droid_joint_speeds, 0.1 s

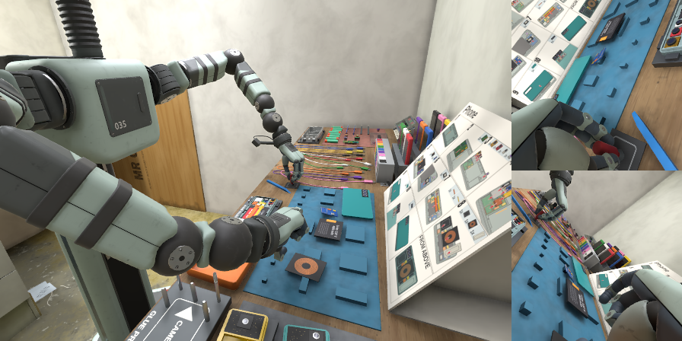R joints 97 40 37 91 -26 -15 -92, 545 -95 58, 22 44 -87, 37 79 50, 28, tips 13 11 91, 13 68 92, 6 37 62, -8 34 55. L joints 119 58 26 110 11 6 -77, 484 269 28, 0 -4 -100, -87 50 -2, 5, tips 13 -28 104, 20 -47 105, 5 -46 105, -9 -36 47. Torso joints 719. Base. Camera 614 -508 381, -29 88 -38, 95 29 -6

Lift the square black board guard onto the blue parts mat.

[0.00, 0.00, 0.00, 0.00, 0.00, 0.00, 0.00, 0.64, 0.000, 0.000, 0.000, 0.000, 0.000, 0.000, 0.000, 0.000, 0.000, 0.000, 0.000, 0.000, -0.02, -0.05, 0.01, -0.07, 0.05, -0.10, 0.07, 1.00, 0.000, 0.000, 0.000, 0.000, 0.000, 0.000, 0.000, 0.000, 0.000, 0.000, 0.000, 0.000, 0.000, 0.000, 0.000, 0.00]
